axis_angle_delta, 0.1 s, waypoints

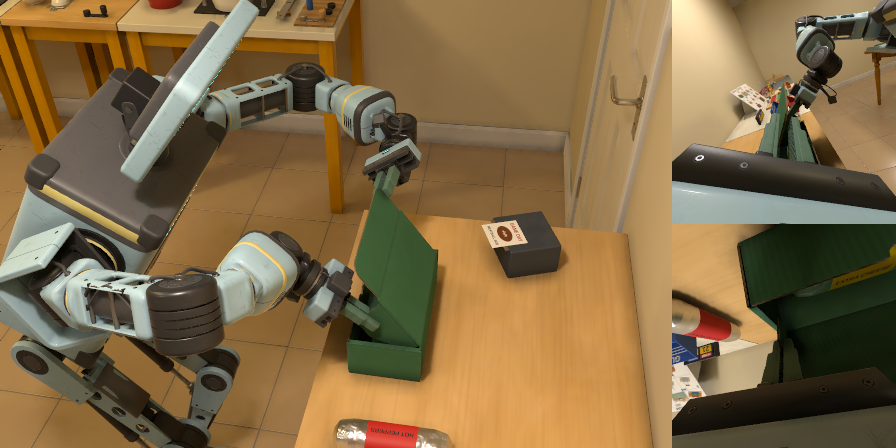R 560 -112 130, 80 -3 -60, 7 100 5, 2. L 538 133 236, -1 -100 1, -82 1 -58, 14. Base. Camera 754 -1032 1132, -20 75 -63, 97 22 -5

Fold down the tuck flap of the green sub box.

right position: 0.1 0.0 -0.3; rotation: -0.60 0.79 -0.11 1.3; gripper: 0.0
left position: 0.0 -0.6 0.0; rotation: 0.87 -0.37 -0.33 0.2
base: 0.0 0.0 0.0
